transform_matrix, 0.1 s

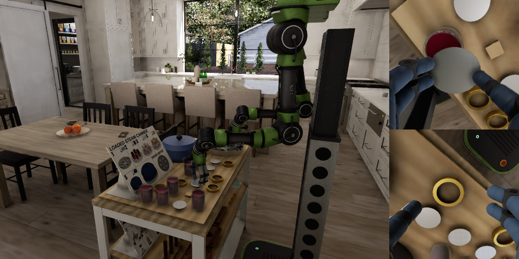R 348 -189 949, -1 1 -100, -71 71 2, 76, tips 0 -47 146, 12 46 147, -12 46 147. L 402 312 948, -1 1 -100, 79 -61 -2, 44, tips 0 30 145, 12 -31 146, -12 -31 147. Base. Camera 16 1293 1516, 36 -88 -29, -92 -38 0
right matrix: -0.709 -0.705 -0.013 0.348 -0.706 0.709 0.014 -0.189 -0.001 0.020 -1.000 0.949; gripper: 0.076; thumb: 0.000 -0.047 0.146; index: 0.012 0.046 0.147; middle: -0.012 0.046 0.147
left matrix: 0.607 0.795 -0.012 0.402 0.795 -0.607 0.009 0.312 0.000 -0.015 -1.000 0.948; gripper: 0.044; thumb: 0.000 0.030 0.145; index: 0.012 -0.031 0.146; middle: -0.012 -0.031 0.147
base: 0.000 0.000 0.000

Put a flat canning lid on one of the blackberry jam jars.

right matrix: -0.709 -0.705 -0.013 0.348 -0.706 0.709 0.014 -0.190 -0.001 0.020 -1.000 0.949; gripper: 0.077; thumb: 0.000 -0.048 0.146
left matrix: 0.568 0.823 -0.014 0.384 0.823 -0.567 0.015 0.324 0.004 -0.020 -1.000 0.948; gripper: 0.030; thumb: 0.000 0.021 0.143; index: 0.012 -0.024 0.145; middle: -0.012 -0.023 0.145
